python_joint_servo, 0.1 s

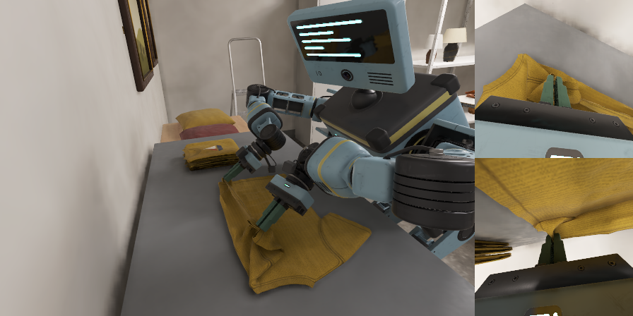R joints 141 34 -108 126 -140 80 -78, 571 -113 46, 80 2 -60, -1 100 1, 3. L joints 147 39 -111 134 47 -98 116, 534 202 72, 77 29 -58, 35 -94 0, 5. Torso joints 250. Base. Camera 675 707 483, -16 -90 -41, -98 20 -6
right.servo_j([2.453, 0.593, -1.885, 2.207, -2.450, 1.402, -1.363])
right.gripper.move(0.003)
left.servo_j([2.570, 0.680, -1.931, 2.345, 0.818, -1.703, 2.019])
left.gripper.move(0.005)
torso.move(0.250)
base.move(0.000, 0.000, 0.000)

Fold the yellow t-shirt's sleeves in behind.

right.servo_j([2.447, 0.591, -1.889, 2.214, -2.459, 1.409, -1.354])
right.gripper.move(0.000)
left.servo_j([2.547, 0.661, -1.936, 2.345, 0.813, -1.736, 2.057])
left.gripper.move(0.006)
torso.move(0.249)
